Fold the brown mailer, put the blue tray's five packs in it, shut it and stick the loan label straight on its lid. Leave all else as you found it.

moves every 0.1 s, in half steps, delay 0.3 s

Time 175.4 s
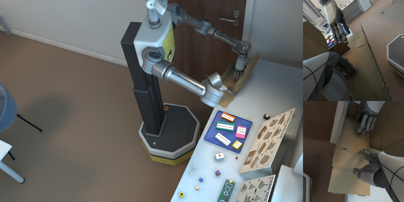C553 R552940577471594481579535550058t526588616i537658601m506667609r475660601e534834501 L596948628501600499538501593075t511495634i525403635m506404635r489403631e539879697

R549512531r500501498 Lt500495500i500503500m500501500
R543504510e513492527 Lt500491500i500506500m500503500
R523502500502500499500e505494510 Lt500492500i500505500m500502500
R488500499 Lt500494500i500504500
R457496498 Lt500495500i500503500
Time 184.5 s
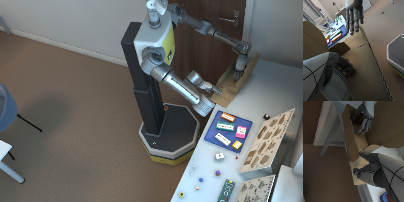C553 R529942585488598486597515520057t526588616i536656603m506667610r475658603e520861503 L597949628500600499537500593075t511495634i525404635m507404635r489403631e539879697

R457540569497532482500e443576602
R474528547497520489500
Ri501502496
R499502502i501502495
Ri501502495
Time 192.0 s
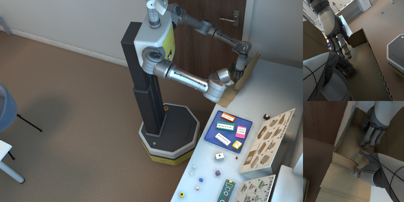C553 R564943587473594478573535558060t526588616i537658600m506670606r475661599e536840511 L597949628500600499537500593075t511495634i525403635m507404635r489403631e539880697

R485430508500502500500r500497502e510454488
R456456502500514494500r501497504e491494474
R425488493499526489500r502497505
R412506489500534485500r502498505
R412510489501536484500
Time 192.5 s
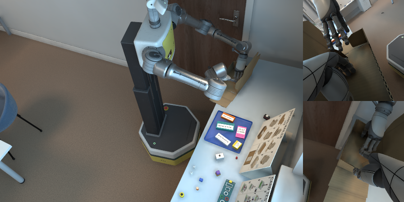C553 R558928589474594478574534558060t526588616i537658600m506670605r474661597e537832506 L597949628500600499537500593075t511495634i525403635m507404635r489403631e539879697

R412512493499536483500r500501500e457578491
R412514501498534485500e460580509
R412518516498534485500e460592530
R411526528499534483500e454604549
R415536542499536483500e450610571
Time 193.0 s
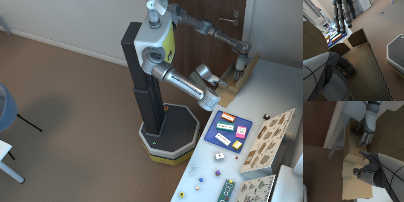C553 R538929587482597485591523536060t526588616i537658600m506670605r476659602e528847500 L597949628500600499537500593075t511495634i525403635m507404635r489403631e539880697

R423546550498536485500e444610584
R442564556498534485500e440602591
R459574555498532485500e439586588
R479552538499520489500
R491522516
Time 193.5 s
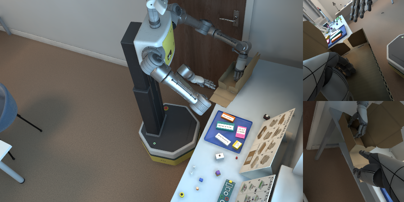C553 R517936595492599490600508505060t526588616i537658600m506670605r475660601e515873513 L597949628500600499537500593075t511495634i525403635m507404635r489403631e539879697

hold
R501502498500500500500
R503504503
R513526520497506497500
R523552536493514494500
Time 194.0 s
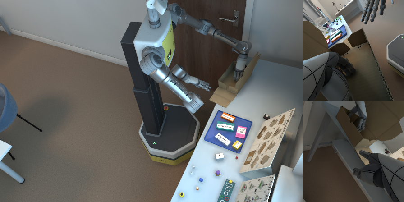C553 R512947602498599490600501490060t526588616i537658600m506670605r475660601e507885525 L597949628500600499537500593075t511495634i525403635m507404635r489403631e539879697

R521570535492516491500e478528567
R516576525492516491500
R512580516492516491500e450536550
R513574506494516492500e445536540
R533548480495510494500
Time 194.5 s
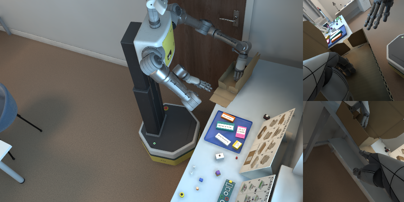C553 R516956608501599486598497482060t526588616i537658600m506670605r475660601e504889534 L597949628500600499537500593075t511495634i525403635m507404635r489403631e539879697

R554514459
R543472460491500502500
R514444479484502504500e524486495
R499448496477502506500r500501499
R500466500477502508500
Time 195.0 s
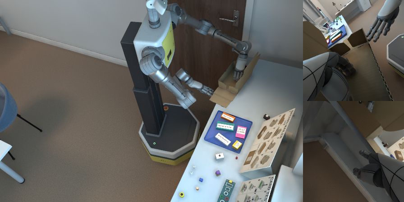C553 R524969604504598479596491473060t526588616i537658600m506670605r475660601e498893538 L597949628500600499538500593075t511495634i525403635m507404635r489403631e539879697

R501476502476502510500m500501498r500501498
R503478503476500510500m500502497r500500499e484510533
R505472497481496509500e425540515
R504466485486490511500m501504495e415544492
R504458472499486510500m501504495e453520461
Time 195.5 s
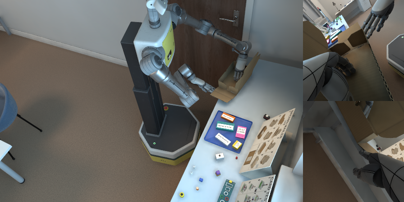C553 R525960602497593464596492473059t526588616i537658600m506667609r475659601e501891542 L597949628500600499537500593075t511495634i525403635m507404635r489403631e539880697

R506452473512484508500m499504495e495498438
R505450476521488506500e506490431
R504450480524490505500i500502497m499503496e505490433
R501450484526490505500m499500500e502488436
R503450484526490505500i500503495m500498502e500486437
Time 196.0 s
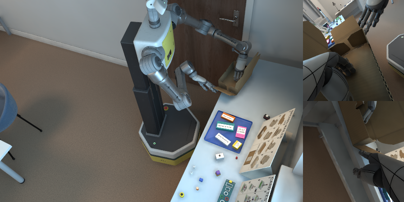C553 R525950598492591458598500481059t526588616i537657602m507670605r476657605e489897538 L597949628500600499538500593075t511495634i525403635m507404635r489403631e539879697

R508446488523490507500i500502496e506482445
R515442490521488508500i501504494e514480452
R519440493520486510500i502505492e517478457
R523440494519484512500i502506491e518476459
R538446499516478515500i502505491e533470466
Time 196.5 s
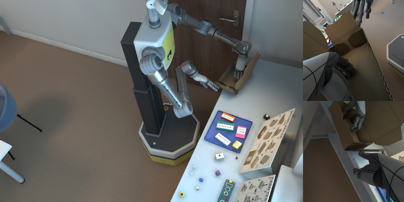C553 R526938595489597478599510492058t526588616i536655605m506669605r476657605e490894521 L597949628500600499537500593075t511495634i525403635m507404635r489403631e539879697

R553454505514472517500i502504493e547464474
R566466515514470517500i502504493e555460483
R571482521513470514500i502503493e555460491
R568504511508466509500i501504492e544462486
R559522498504464501500i502504491e531464478
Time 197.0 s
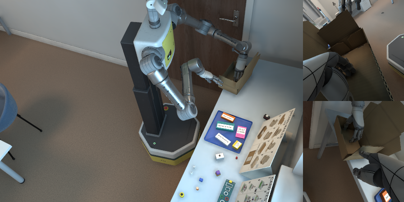C553 R533924594479597491597522511060t526588616i537657601m506669605r476657605e497887512 L597949628500600499537500593075t511495634i525403635m507404635r489403631e539880697

R550536485503462497500i502504491
R544544477504462495500i500501498m501500501
R540550470504462495500i499499502
R532550468504464493500i499499502m500501500
R519534478504478495500i499499501
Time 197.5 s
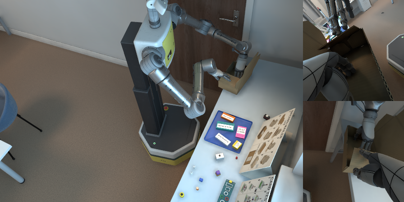C553 R549925596476596489587526541061t526588616i538660597m506669606r476657605e508877508 L597949628500600499537500593075t511495634i525403635m507404635r489403631e539879697

R507516490m499501498
hold
Rm498502497
R500502500499500502500i500498503m498500500r500502497
R507510496500492500500i499494507m499496505r500499501
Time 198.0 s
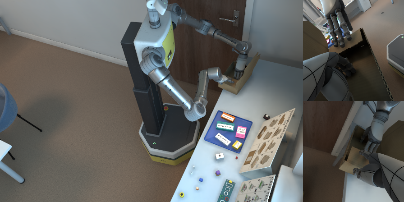C553 R556934590484598487576521562060t526588616i537657601m507670606r476657605e508873501 L597949628500600499537500593075t511495634i525403635m507404635r489403631e539879697

R517520492503482497500i499491510m499492510r500495505
R524528490506476495500i499489511m500489512r501493507
R524528488506476495500i499493507m500491509r501493506
R519524493505482497500i499493506m500507491r499508491
R511518499502492499500i498490508
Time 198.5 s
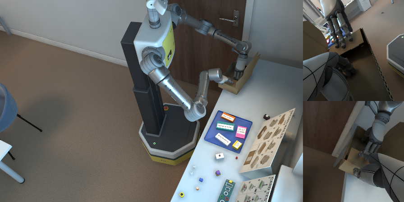C553 R558936590488598487571518569053t526588616i536650609m506664613r476652611e508872499 L597949628500600499537500593075t511495634i525403635m507404635r489403631e539879697

R506514502502498499500i500500501m500507492r499506493
R503514503t500501499i500498502m500498501r500497503
R501514502500500500500t501503497i499493505m500493507r501491509
R501512502500500500500t501504496i498486509m500491508r501489510
R501510502501500498500t501504496i498489507m500496503r501493506
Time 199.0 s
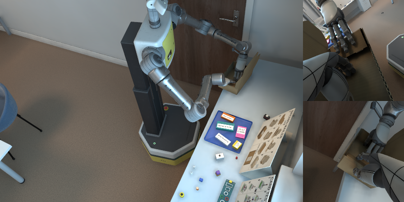C553 R562940589492599490564512576050t526588616i535643617m506664612r476656605e508871499 L597949628500600499537500593075t511495634i525403635m507404635r489403631e539879697

R501506502502500499500t501505495i498490506m500497501r501494505
R501504502m500500499
R503504503500502500500t501505495i498484508m500495502r502484510
R503502505501502498500t501505495i498484508m500495502r502484510
R503502505501500498500i497484508m500496501r502484509
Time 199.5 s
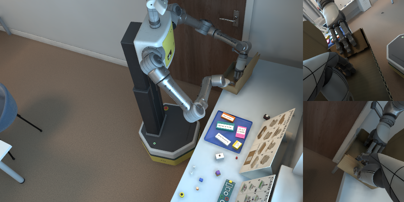C553 R562942589494600493563510577037t527590614i534637620m506649627r477644617e506873499 L597949628500600499537500593075t511495634i525403635m507404635r489403631e539879697

Rt501506494i497483506m500496500r502484507
R503502503500500500500i497484505m500496500r502486505
Ri498484504m500493502r502486504
Rt502507493i498483504m500484505r502486504
Rt502507493i498486504
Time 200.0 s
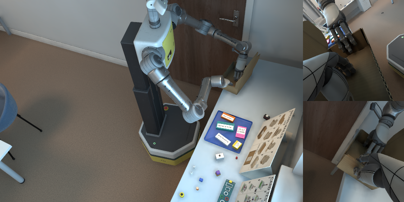C553 R563942590496600494564507577024t527589614i532621628m506638634r479624630e505874499 L597949628500600499537500593075t511495634i525404635m507404635r489403631e539879697

Rt502507493i497485504m500488503r502487503
hold
Rt502507494i497483503m500481503r503484503
Rt502507494i497484503m500481503r504484503
Ri497483502m500481502r504483503
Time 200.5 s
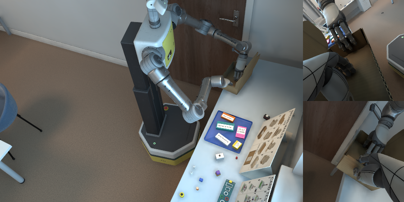C553 R563942590496600495563506577014t526588615i532615630m506620639r480617631e505874499 L597949628500600499537500593075t511495634i525403635m507404635r489403631e539879697

R500508500t502507493i497483502m500483501r503484502
R498514499t502507494i497483501r502484502
R497520497i498483501m500484500
R497526497t502508492i498483501m500484500r503485502
R495530494t502508493i498482501m500484500r503485502
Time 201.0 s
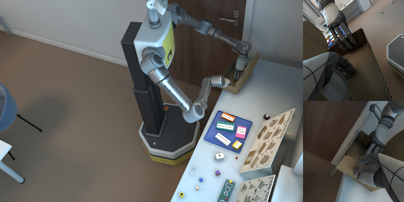C553 R563942590496600495563506577005t526586617i530607632m506608641r481608633e505874499 L597949628500600499538500593075t511495634i525403635m507404635r489403631e539879697

R495534494t502509492i498484501m500482500r502483501
R494534492t503511491
R494528492t503511491
Rt503511491
Rt502510491
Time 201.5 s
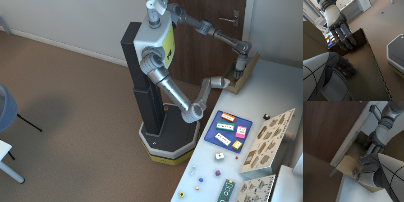C553 R564944591498600497563503578005t525583619i530603632m506604641r482605634e504875500 L597949628501600499538500593075t511495634i525403635m507404635r489403631e539879697

hold
hold
Rt503511490
Rt503512490
hold
hold
hold
Rt503511490
hold
hold
Rt503512490
hold
hold
hold
Rt503511490
hold
hold
Rt503512490
hold
hold
hold
Rt503511490
hold
hold
Rt503512490
hold
hold
hold
Rt503511490
hold
hold
Rt503512490
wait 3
Rt503511490
hold
hold
Rt503512490
R494522492i499488501m500487500r501488501 L496522505
R495518494494502507500i499491501m500490501r501491501 L497518503
R497514497497502503500i499493501m500492501r501493501 L499512502
R498510499497502503500t503511490i499494501m500493501r501494501 L499506502
R500508494497500503500m500494500r500495501 L500504494502498501500
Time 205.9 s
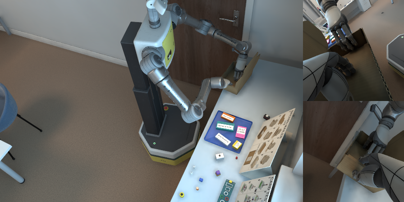C553 R564945591499600498563503578004t525583619i529603632m506604641r482604634e503876500 L597949628501600499538500593075t511495634i525403635m507404635r489403631e539879697

R502506480495498503500i499495501m500495500 L499504483500496500500
R504506464495496503500t503511490r500495501 L498504472500494500500
R506506450497494503500r500496501 L494504463502492501500
R509506442497494503500i500494501 L495504455502490501500
R508506436497494503500m500494501e516456465 L494504450501490498500
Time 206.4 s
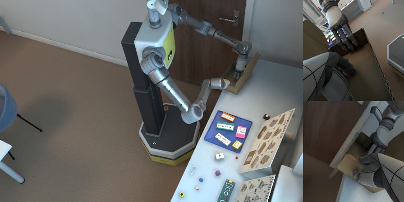C553 R564945590500600499561501579005t525584618i529604632m506605641r482605634e503875498 L597948627500600499537501593074t511495634i525404636m507406635r489403631e539880696

R509506434497492503500m500495501 L494504450501490498500
R511506434497492503500 L494504450500490500500
R510506438497492503500m500494500 L493504452502490501500
R509506440497494503500 L493504452500490500500
R507506446497494503500 L493504458500492500500
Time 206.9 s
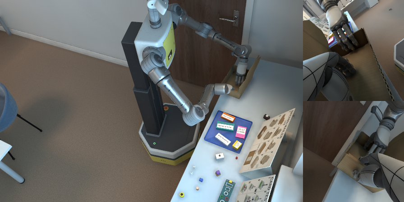C553 R567945576500600498554501584005t526584618i530606632m506606641r482606634e505863487 L596948615500600500528500596073t511494634i525405636m507406635r489403631e539883690

R508506452497496503500 L496504465500492500500
R504506464495498503500t502510492i500496501m500497501r500498500 L497504476
R499504475494502505500t502507495i501505499m500510499r499507499
R495500482492504506500t501506496i502515496m500522495r498516496 L497504495
R494498484492504506500t500501500i502516495m500524493r498517495 L496504499
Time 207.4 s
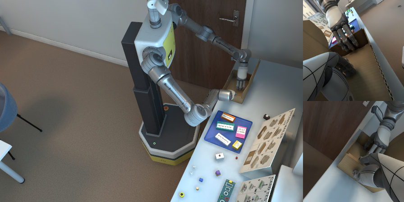C553 R569945564500600498548502588005t526584618i530606632m506606640r482606634e508855482 L596948606500600499521501598073t511494634i525405636m507406635r489403631e539885685

R495494488493504504500t500501500i500502500m500507498r499501500
R495488490494502505500i500504499m500506498r499503499
R494482492495502503500i501512494m500512495r498511494 L496486501
R496480493497502503500i503521489m500519491r497520489 L498454501
R493470496498506501500i501506497m500505498r499506497 L498430501t500502500i500499500m500499500
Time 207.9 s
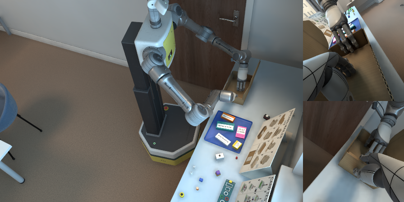C553 R569944560497600493549507587022t526588616i532622628m506630635r480624629e509852481 L596948604500600499520500598072t511493634i525404636m507405635r489403631e539885684

R490452499498512501500i501504497m500506496r499504497 L494428507
R485440502500516500500i501505496m500509494r499505496 L491434510
R487434500500518500500i502510492m500513490r499511492 L491438510
R482446491502522499500 L490448526502494501500
R474462474506528495500i500503497 L489462557502482501500
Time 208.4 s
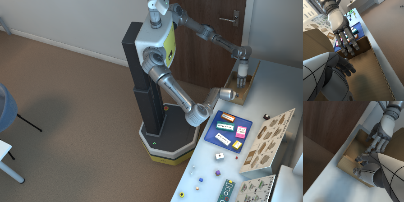C553 R567937558494599490552511584035t526588616i534636621m506643630r478636623e508849478 L595937604500600500521500598075t511494634i525404636m507403635r489403631e540883688

R466476459509534492500 L487474586500472500500
R465480456510534488500m500501500 L483478593500470500500e442500571
R471486464509526490500 L483478593499470502500e442498564
R485494481 L487480594499470502500
R497500495500504500500 L490480593500470500500
